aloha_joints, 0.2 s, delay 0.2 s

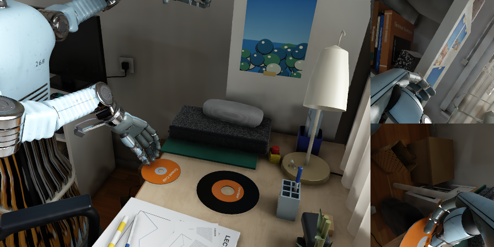R joints 82 54 -84 124 45 -57 -21, 500 -17 40, 69 -38 -61, -5 83 -56, 27, tips 16 68 126, 25 112 128, 6 111 127, -11 111 122, -27 113 106. L joints 11 95 33 134 57 -57 130, 535 250 452, 55 -76 -35, -82 -58 -3, 108, tips 16 -23 126, 25 -155 127, 6 -155 127, -11 -156 122, -28 -156 103. Torso joints 284. Camera 841 -739 642, -25 82 -52, 95 30 1
[0.194, 1.665, 0.579, 2.331, 1.003, -1.003, 2.274, 1.00, 0.016, -0.023, 0.126, 0.025, -0.155, 0.127, 0.006, -0.155, 0.127, -0.011, -0.156, 0.122, -0.028, -0.156, 0.103, 1.430, 0.938, -1.462, 2.166, 0.793, -0.998, -0.361, 0.25, 0.016, 0.068, 0.126, 0.025, 0.112, 0.128, 0.006, 0.111, 0.127, -0.011, 0.111, 0.122, -0.027, 0.113, 0.106, 0.284]

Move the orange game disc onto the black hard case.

[0.194, 1.665, 0.578, 2.330, 1.004, -1.001, 2.273, 1.00, 0.016, -0.023, 0.126, 0.025, -0.155, 0.127, 0.006, -0.155, 0.127, -0.011, -0.156, 0.122, -0.028, -0.156, 0.103, 1.540, 0.773, -1.605, 2.258, 0.697, -1.280, -0.470, 0.24, 0.016, 0.068, 0.127, 0.025, 0.111, 0.127, 0.006, 0.111, 0.127, -0.011, 0.111, 0.122, -0.027, 0.113, 0.106, 0.284]
